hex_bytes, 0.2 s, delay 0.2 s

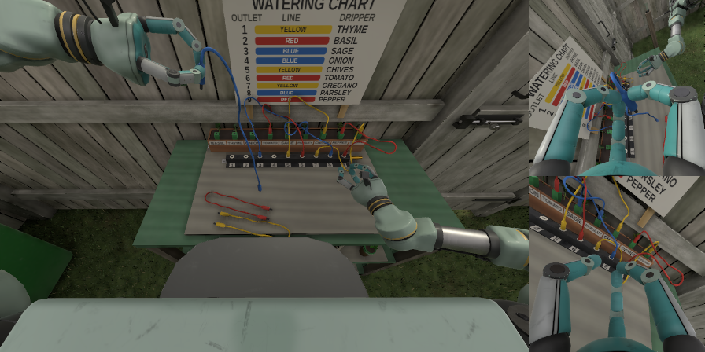R 299 471 382, -10 23 97, 99 0 10, 17, tips 0 -34 147, 8 3 147, -7 3 146. L -106 133 348, 93 29 22, 22 3 -98, 7, tips 0 25 131, 5 1 132, -5 1 132. Base. Head 0 53. Camera 633, 0 80 60, 100 0 0

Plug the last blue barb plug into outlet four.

800800800800800800E20800800800800800800800800800800800800800800800E03800800800800800800800800800800800800800800
